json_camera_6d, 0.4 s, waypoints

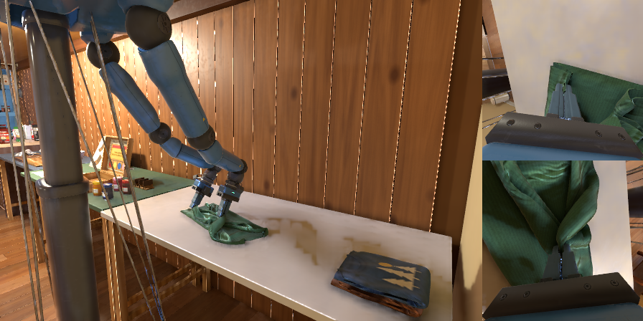R -86 237 1179, -34 94 -9, -74 -32 -59, 8. L -232 224 1312, -45 88 -17, 68 46 58, 5. Base. Camera 482, 0 -98 -17
{"right": {"position": [-0.086, 0.237, 1.179], "rotation": [0.584, 0.138, -0.800, -0.736, -0.324, -0.594], "gripper": 0.008}, "left": {"position": [-0.232, 0.224, 1.312], "rotation": [-0.587, -0.142, 0.797, 0.675, 0.458, 0.578], "gripper": 0.005}, "base": [0.000, 0.000, 0.000]}

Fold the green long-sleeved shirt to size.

{"right": {"position": [-0.086, 0.237, 1.179], "rotation": [0.584, 0.147, -0.799, -0.735, -0.322, -0.597], "gripper": 0.014}, "left": {"position": [-0.232, 0.224, 1.312], "rotation": [-0.587, -0.142, 0.797, 0.675, 0.459, 0.578], "gripper": 0.003}, "base": [0.000, 0.000, 0.000]}
